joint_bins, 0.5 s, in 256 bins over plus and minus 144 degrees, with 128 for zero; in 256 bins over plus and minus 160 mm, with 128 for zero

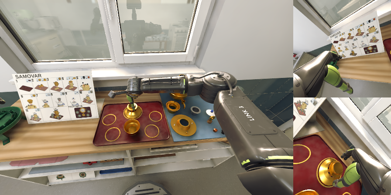R joints 94 12 -101 88 57 -66 71, 552 43 99, 2 -3 -100, 97 25 1, 80, tips 15 -1 124, 23 94 126, 6 95 126, -10 41 66, -21 39 60. L joints 101 92 -61 124 80 -104 52, 342 441 305, -1 0 -100, -88 -48 1, 96, tips 15 12 123, 21 -106 124, 4 -106 125, -13 -107 122, -28 -104 102. Torso joints 328. Base. Head -6 42. Camera 105 -6 543, 74 -7 -67, -10 -100 0

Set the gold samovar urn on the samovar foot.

130 134 128 130 131 129 124 186 128 136 129 128 125 128 128 124 128 128 128 128 128 128 128 128 128 128 128 128 128 128 255 128 128 128 128 128 128 128 128 128 128 128 128 128 128 128 129 128 128 128 128 128
